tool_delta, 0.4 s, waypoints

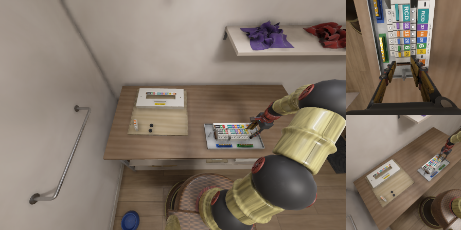R 555 855 411, 1 100 0, -1 0 100, 46. Base. Camera 1759, 0 84 54, 100 0 0

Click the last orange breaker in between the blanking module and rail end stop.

R500500497500501500510 B500500500
